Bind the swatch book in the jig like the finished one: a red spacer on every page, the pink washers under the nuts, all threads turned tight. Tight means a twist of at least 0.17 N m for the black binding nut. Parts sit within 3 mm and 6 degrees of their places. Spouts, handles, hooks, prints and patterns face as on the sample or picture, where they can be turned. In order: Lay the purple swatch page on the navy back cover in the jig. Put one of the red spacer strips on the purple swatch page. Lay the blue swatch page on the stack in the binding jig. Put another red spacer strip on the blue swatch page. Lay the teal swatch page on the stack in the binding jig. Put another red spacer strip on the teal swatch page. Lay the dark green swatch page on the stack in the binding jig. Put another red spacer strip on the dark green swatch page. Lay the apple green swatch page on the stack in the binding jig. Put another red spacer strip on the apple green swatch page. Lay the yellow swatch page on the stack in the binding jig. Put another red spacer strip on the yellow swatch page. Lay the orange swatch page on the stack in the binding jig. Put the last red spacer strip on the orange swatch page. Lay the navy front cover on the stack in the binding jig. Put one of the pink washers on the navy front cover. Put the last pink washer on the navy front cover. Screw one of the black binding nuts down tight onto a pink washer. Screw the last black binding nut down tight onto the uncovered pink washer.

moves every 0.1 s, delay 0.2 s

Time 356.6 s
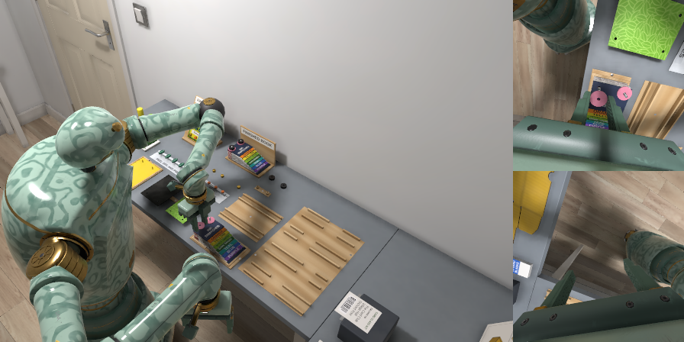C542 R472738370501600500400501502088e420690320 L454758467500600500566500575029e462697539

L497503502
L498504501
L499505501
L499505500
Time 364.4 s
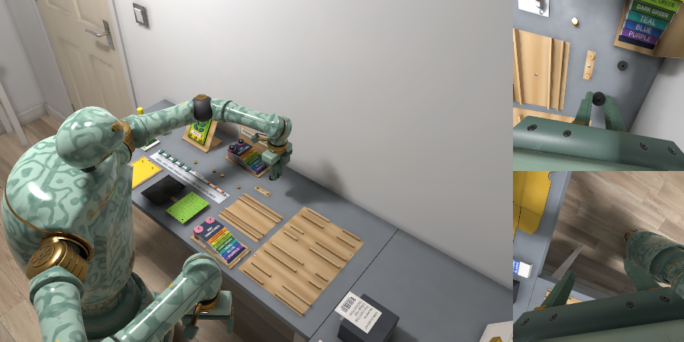C542 R472738370500600500400500502088e420690320 L511756517501600501566499575022e451704558

L458502465
L459501465
L459501464
L458501464
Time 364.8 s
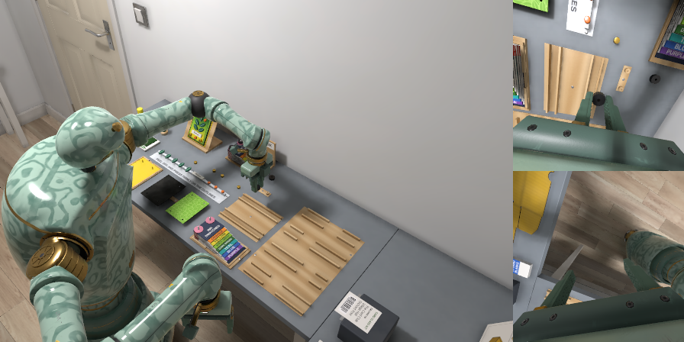C542 R472738371500600500400500502088e420690320 L496756504501600501566499575022e449703560

L458501464
L459501464
L460501465
L462501467
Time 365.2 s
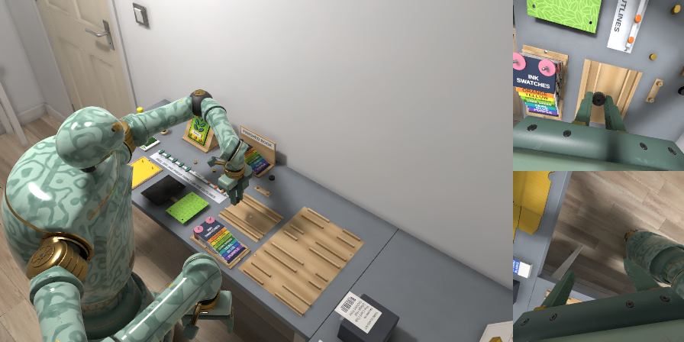C542 R472738371500600500400500502088e420690320 L479757489501600501566499575022e453700556

L471501475
L480501484
L490500492
hold
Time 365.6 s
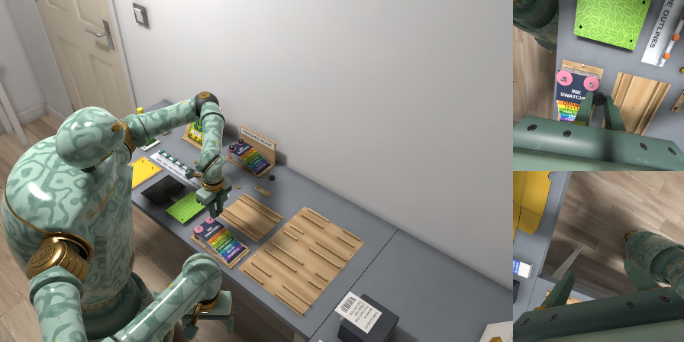C542 R472738370501600500400501502088e420690320 L464757476500600501566499575022e457698548

hold
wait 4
L499500501
L498500501
L497501502
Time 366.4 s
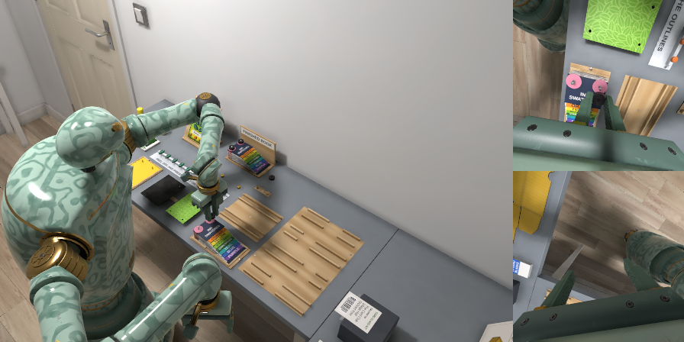C542 R472738370501600500400501502088e420690320 L463757476500600501566500575022e457698548

L496502503
L496502503
L496501503
L497501503
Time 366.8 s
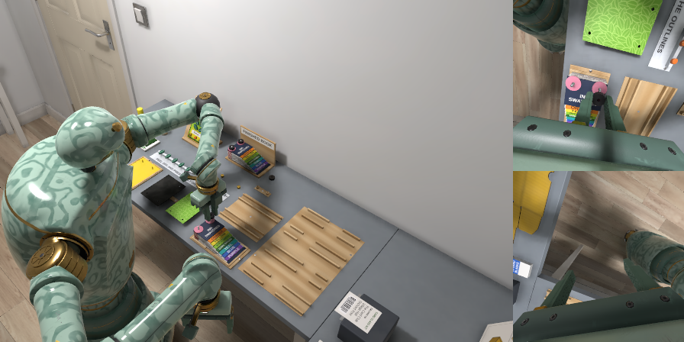C542 R472738370501600500400501502088e420690320 L462758477500600500566500575022e457698549

L497502503
L498503502
L499503500
L501504498
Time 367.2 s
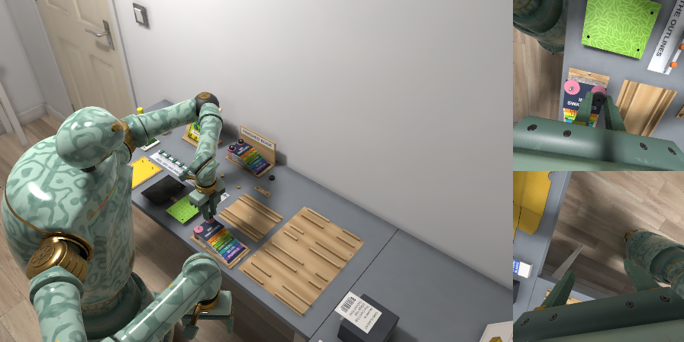C542 R472738370501600500400501502088e420690320 L461759478500600501566500575022e456699550

L501504499
L499504500
L499504501
L499504500
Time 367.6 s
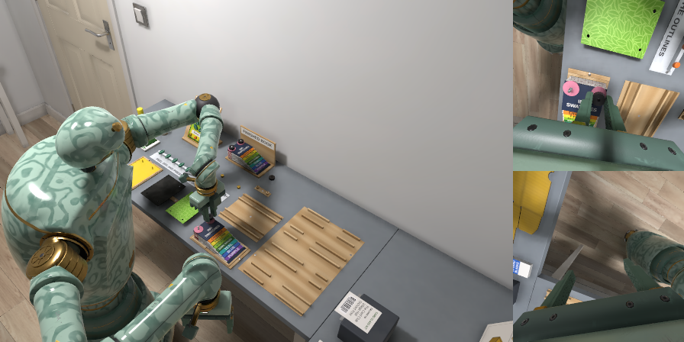C542 R472738370501600500400501502088e420690320 L461761478500600501566500576022e456700550

L500503500
L500503500
L499502500499500500500
L500500500500500500500
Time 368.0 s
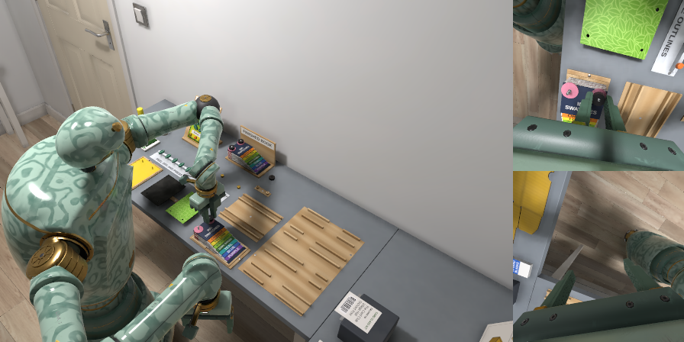C542 R472738370501600500400501502088e420690320 L461762478500600500566500575022e457701550

hold
hold
L499500500
hold
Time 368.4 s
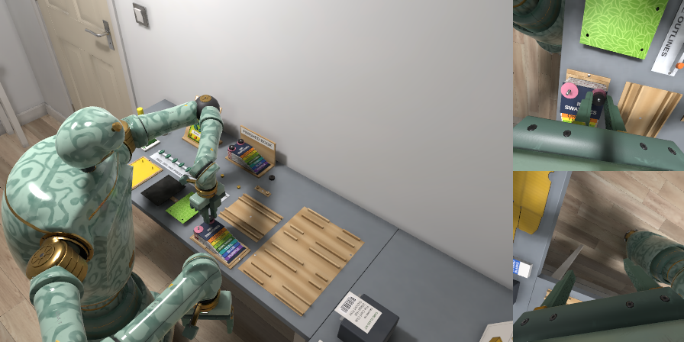C542 R472738371501600500400501502088e420690320 L461762478500600500566500575022e457701550

hold
L499500500500522500490
L500500500500543500500
L500500500500551500500
L500500500500551500500
L500500500500551500500e499517500
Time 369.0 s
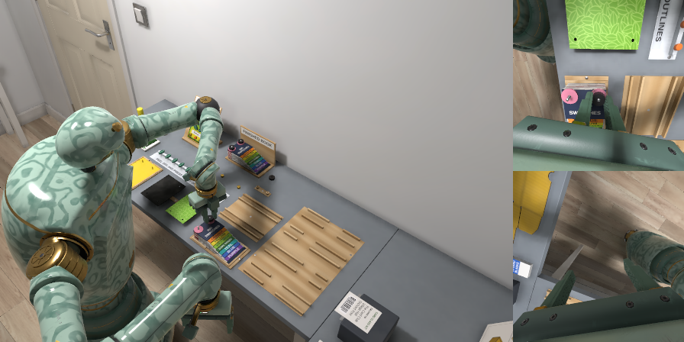C542 R472738370501600500400501502088e420690320 L461762478500600500590500543022e456705550

L500500500501552500500
L500500500501552500500
L501500500501552500500
L501500500501552500500e499518497
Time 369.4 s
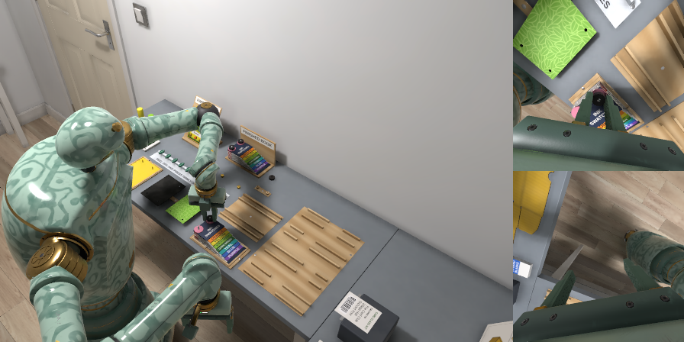C542 R472738371501600500400501502088e420690320 L461762478500600500595500468022e456711550

L501500500501552500500
L501500500500551500500
L501500499500551500500
L501500499501552500500e498517495
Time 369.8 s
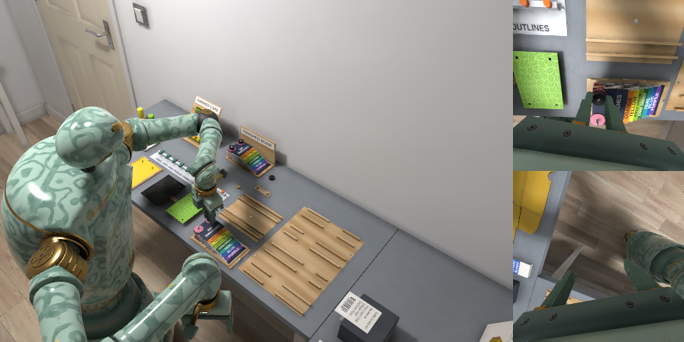C542 R472738371501600500400501502088e420690320 L461762478500600500537500407022e455718550

L502500499501552500500
L502501499500552500500
L501501499500552499500
L501500499500551499500
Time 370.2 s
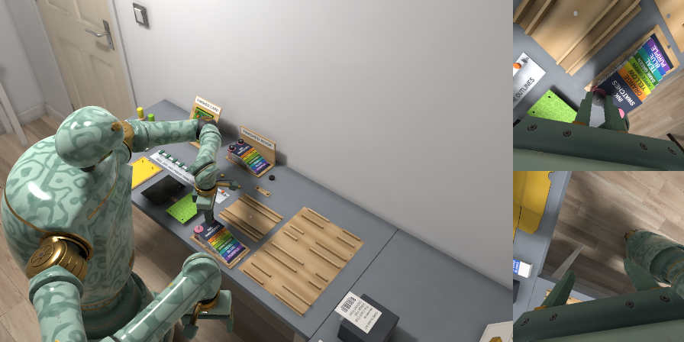C542 R472738371501600500400501502088e420690320 L461762478499600500470500404022e454725548

L502500498500551499500e500509496
L502500498500552499500e501504497
L501500498500552499500e501501498
L501500498500552499500e500500499
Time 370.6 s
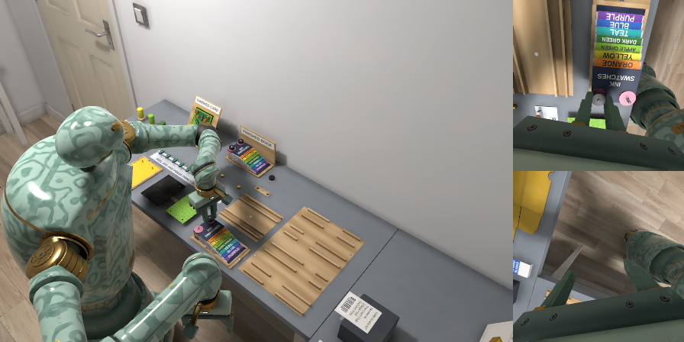C542 R472738371501600500400501502088e420691320 L461763478499600500412499452022e454729547

L501500498500548500510
L501500498500530500500
L500500499
hold
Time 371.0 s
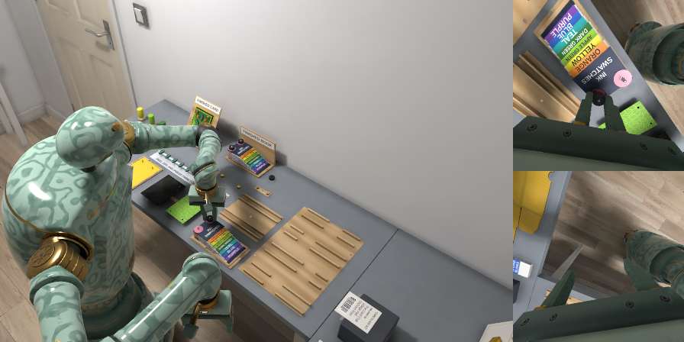C542 R472738370501600500400501503088e420690320 L461763478499600500403499524032e453730546

L499499501500496499500
L500499500500478499500
L500500500500459500500
L499500500499450500500
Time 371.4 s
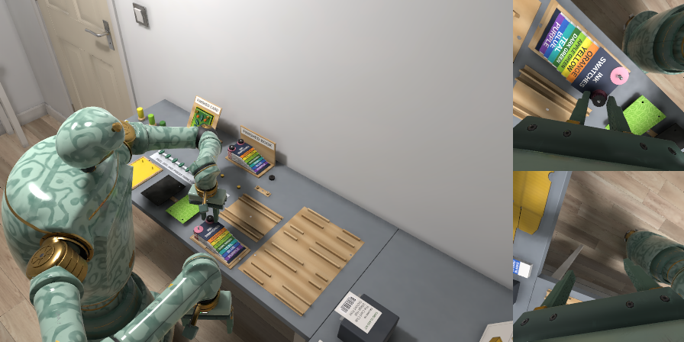C542 R472738370501600500400501502088e420690320 L461763478500600500401500512032e454728547

L499499500499449500500
L499499500499449500500
L500499500500448500500
L500499500500448500500e502486502
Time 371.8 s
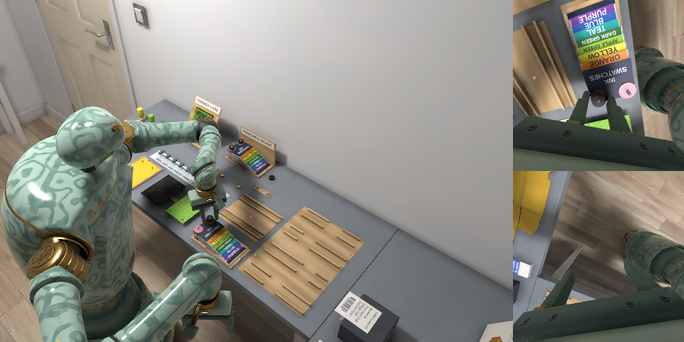C542 R472738371501600500400501502088e420690320 L461763478500600500414500449032e455721549

L500499500500448500500
L499500500499449500500
L499500500499449499500
L499499500500449500500
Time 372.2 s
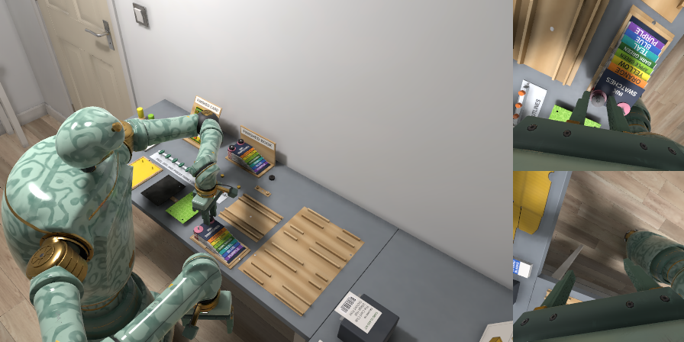C542 R472738370501600500400501502088e420690320 L461763478500600500484500401032e456714550

L500499500500448500500
L500499500500448500500
L499499501500449500500e500489501
L499499500499449500500
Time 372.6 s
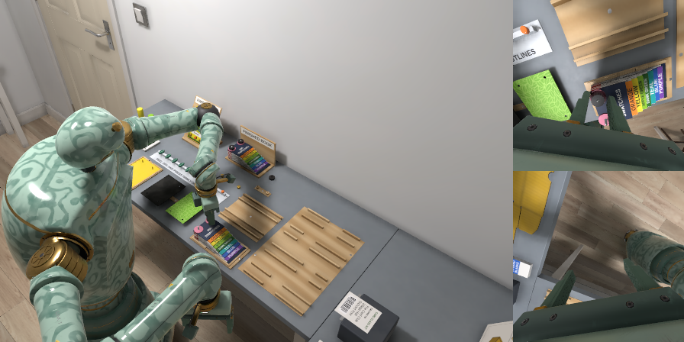C542 R472738370501600500400501502088e420690320 L461763478500600500557500418032e456707550

L500500500499449500500
L500500500500448500500
L500499500500448500500
L499499500500448500500
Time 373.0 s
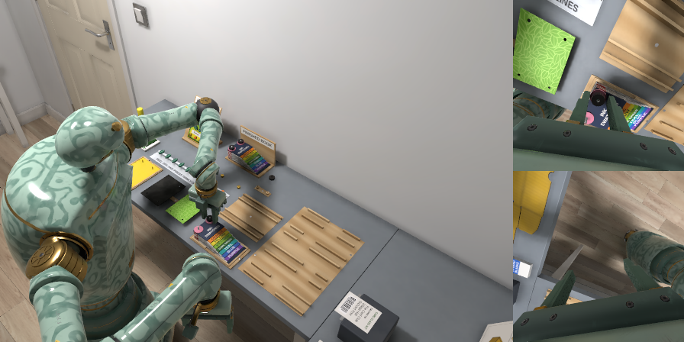C542 R472738371500600500400500502088e420690320 L461763478500600500598500481032e456702550

L499499500500449500500
L499499500500449500500
L500500500499448500500
L500500501499448500500
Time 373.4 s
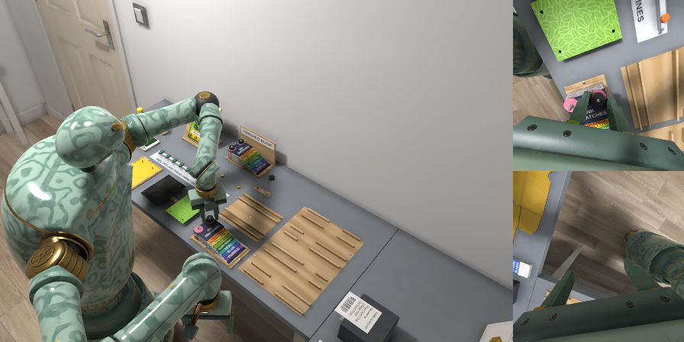C542 R472738371501600500400501502088e420690320 L461763478500600500589500546032e456695549

L499499501500452500500
L499499500500470500500
L499499500500489500500
hold
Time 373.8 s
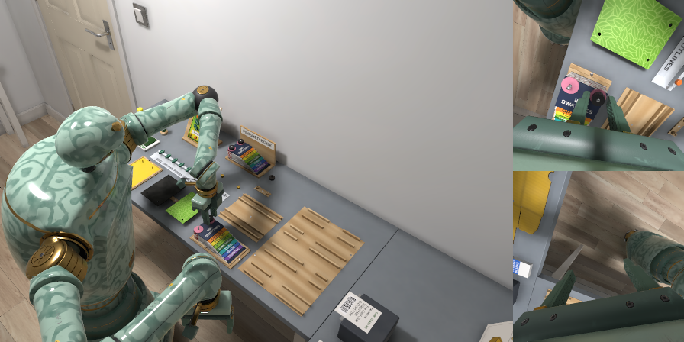C542 R472738371501600500400501502088e420690320 L461763478500600500536500593032e456690548

hold
L500500500500501500482
hold
L500500500500500500500
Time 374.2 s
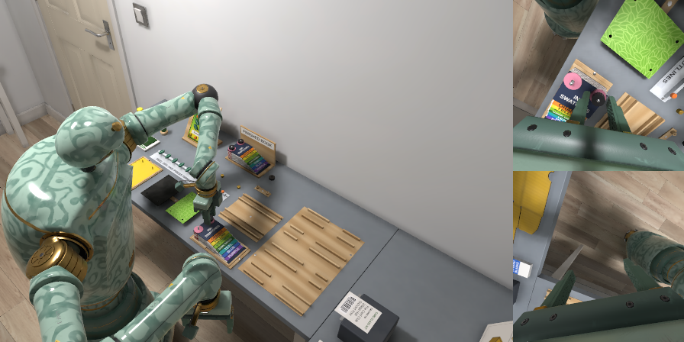C542 R472738370501600500400501502088e420690320 L461763478500600500533500595023e456690548

hold
L499500500500503500500
L499500500500521500500
L499500500500540500500e501515503
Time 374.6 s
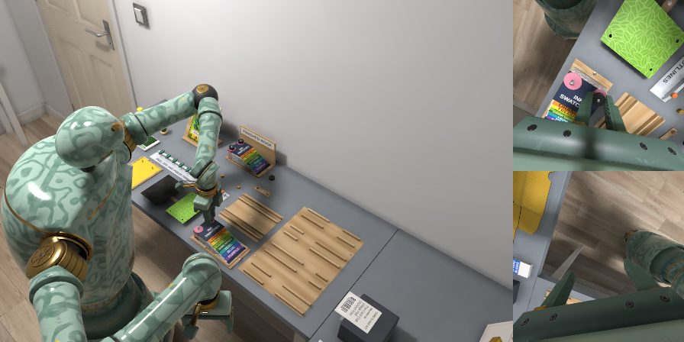C542 R472738370501600500400501502088e420690320 L461763478500600500534500594022e456690548

L499500500500549500500
L500500500500551500500
L500500500501551500500
L500500500501551500500
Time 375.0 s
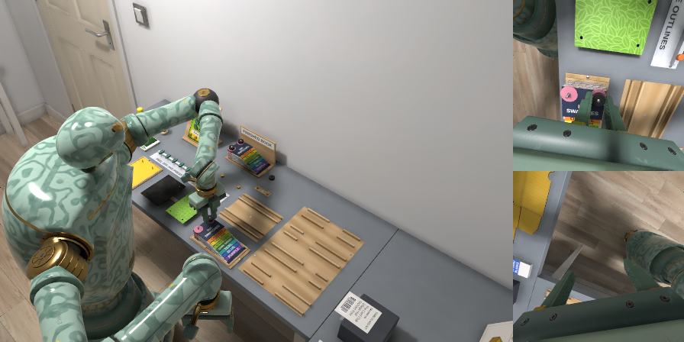C542 R472738371501600500400501502088e420691320 L461763478500600500585500553022e456696550

L500500500500551500500
L500500500500551500500
L500500500500551500500
L500500500500551500500
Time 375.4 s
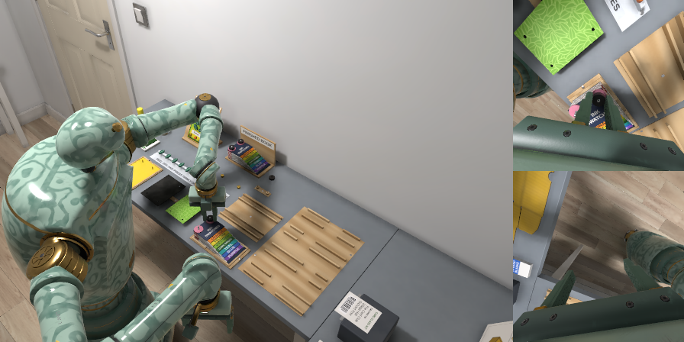C542 R472738371501600500400501502088e420690320 L461763478500600500598500480022e456701550

L500500500500551500500e499517500
L500500500501551500500
L500500500501551500500
L500500499500551500500
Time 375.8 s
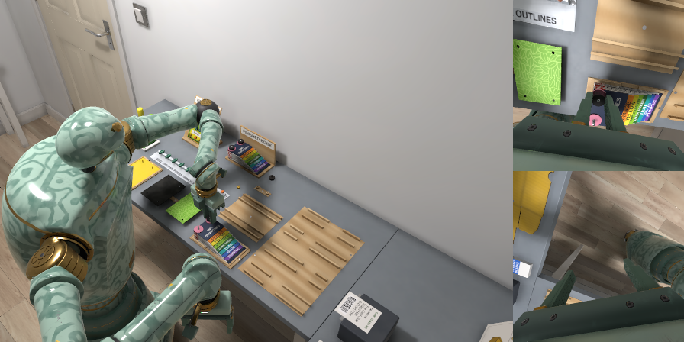C542 R472738371501600500400501502088e420690320 L461763478500600500557500418022e456708550

L500500499500551500500
L500500500500551500500e499517498
L500500500501551500500
L500500499500551499500
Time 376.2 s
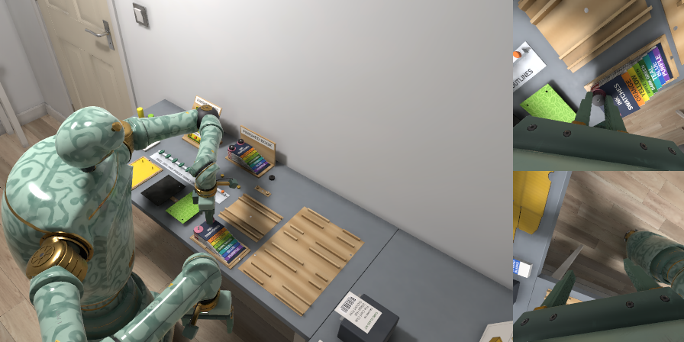C542 R472738371501600500400501502088e420690320 L461763478499600500484500401022e456714550

L500500499500551499500
L501500499501551499500e498517496
L501500499501551500500
L500500499500551500500
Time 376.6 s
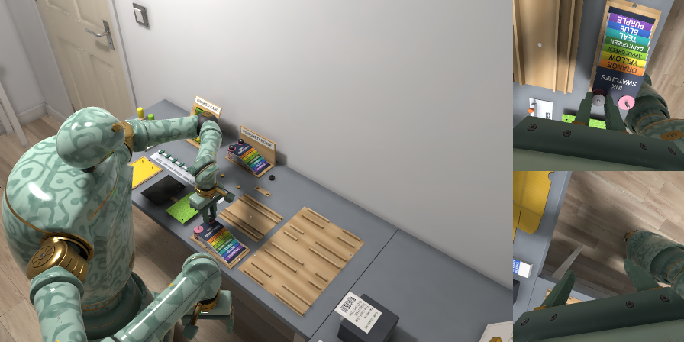C542 R472738371501600500400501502088e420690320 L461763478500600500415500447022e455721549

L500500499500551499500
L500500499500547499510e498516495
L500499499500530500509
hold
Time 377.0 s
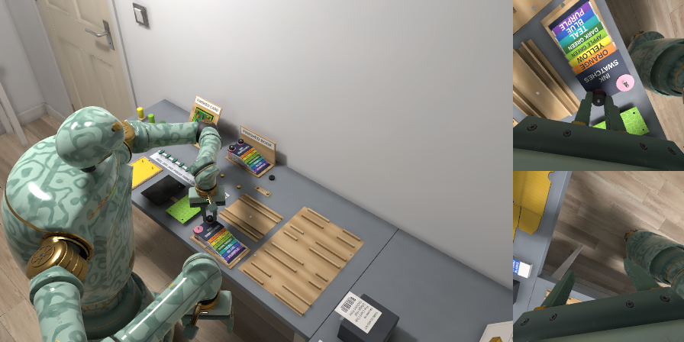C542 R472738371501600500400501502088e420690320 L461763478500600500400500509027e454727547

L500500500
L500500500500496499500
L500500500500479499500
L499499500500460500500
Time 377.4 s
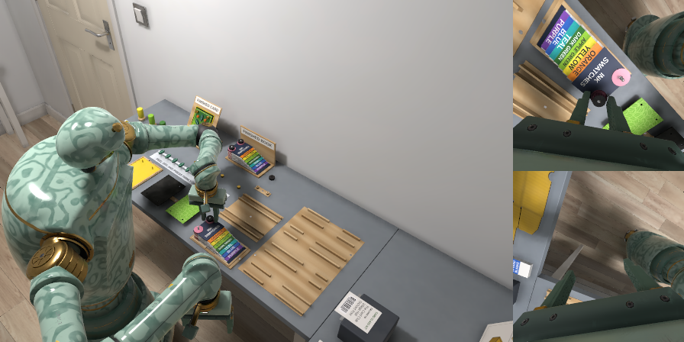C542 R472738370501600500400501502088e420691320 L461763478500600500401500517031e454728547

L499499500499450500500e502486504
L499499500499448500500
L499500500500448500500
L500500501500449500500
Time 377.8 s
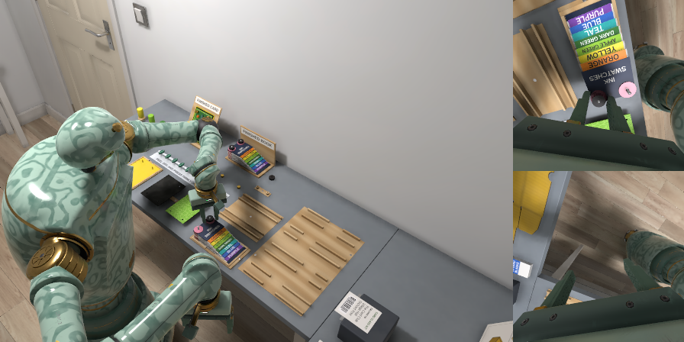C542 R472738371501600500400501502088e420691320 L461763478500600500418500443031e455722549

L500499500499448500500
L500499500499449499500e501487502
L499499500500449500500
L499499500500449500500
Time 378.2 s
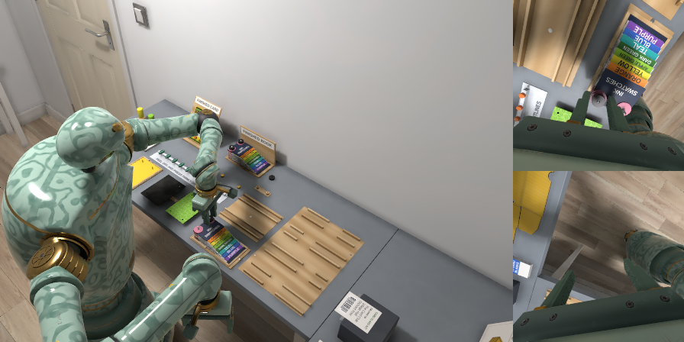C542 R472738371501600500400501502088e420690320 L461763478500600500481500402031e456715550

L500499500500449500500
L499500500499448500500
L499500500499448500500
L499499500500449500500e500489501
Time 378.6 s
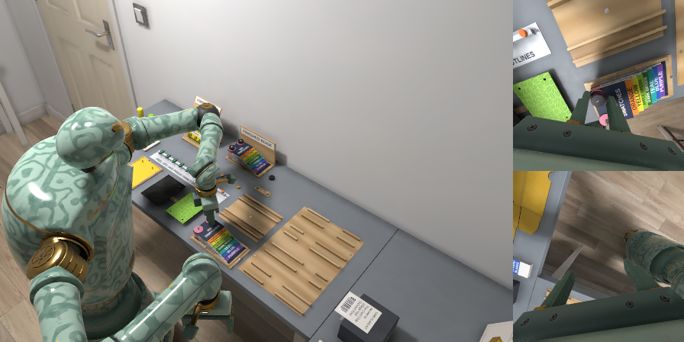C542 R472738370501600500400501502088e420690320 L461763478500600500547500412031e456708550

L500499500500448500500
L500500500500448500500
L499500500500448500500
L499499500499449500500
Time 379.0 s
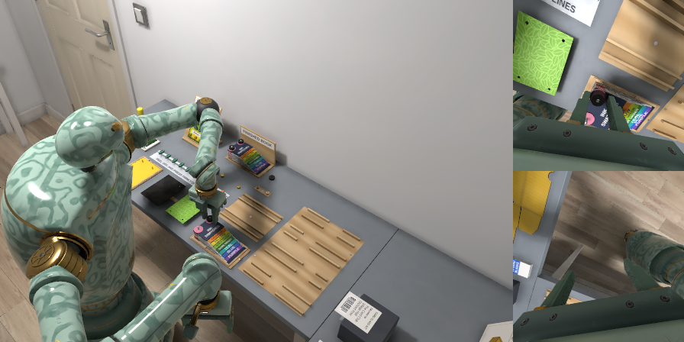C542 R472738370500600500400500502088e420690320 L461763478500600500595500469031e456703550

L499499500499449500500
L500499500500449500500
L500499500500448500500
L499499500500448500500
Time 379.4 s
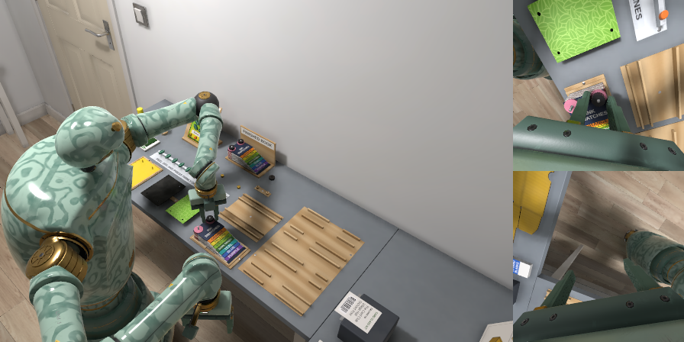C542 R472738371501600500400501502088e420690320 L461763478500600500590500544031e456696549

L499499500499449500500
L499499500499452500500
L499500500500470500500
L500500500500489500500
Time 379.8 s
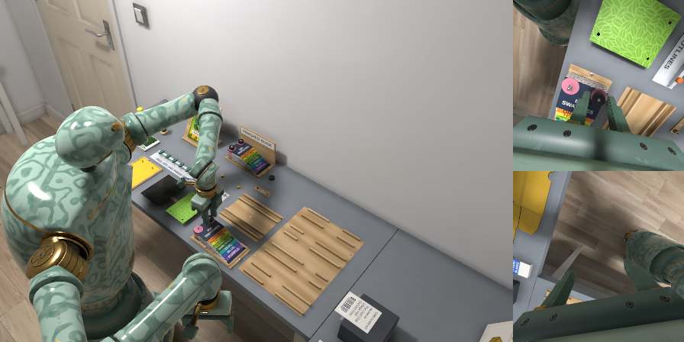C542 R472738371501600500400501502088e420690320 L461763478500600500530500595031e456690548

hold
hold
L499499500500501500482
L499500500
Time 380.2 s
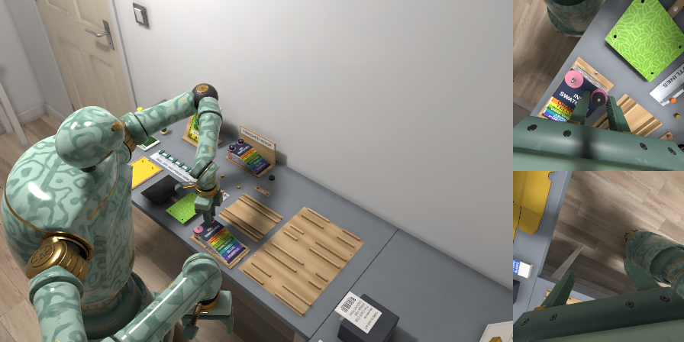C542 R472738371501600500400501502088e420690320 L461763478500600500526500597031e456689548

hold
hold
L499500500500503500500
L499500500500521500500
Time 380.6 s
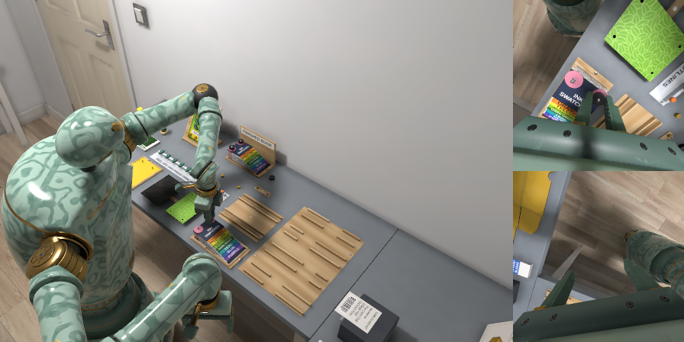C542 R472738371501600500400501502088e420690320 L461763478500600500526500596022e456689548

L499500500500541500500e501515503
L499500500500550500500
L499500500501551500500
L500500500501551500500
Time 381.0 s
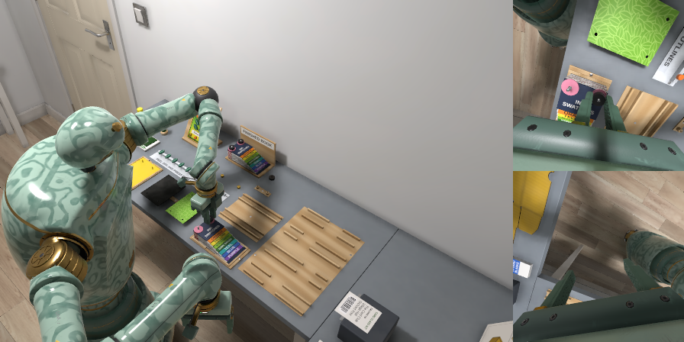C542 R472738370501600500400501502088e420691320 L461763478500600500570500572022e456694549

L500500500500552500500
L500500500500552500500
L500500500501552499500
L500500500501551499500
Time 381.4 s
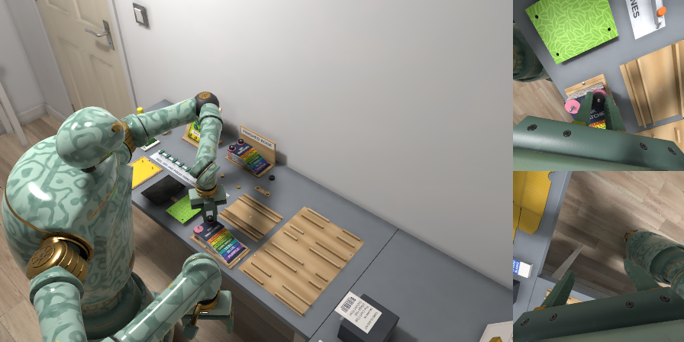C542 R472738371501600500400501502088e420690320 L461763478500600500600500503022e456699550

L500500500500551500500e499517501
L500500500500552500500
L500500500500552499500
L501500500500551499500
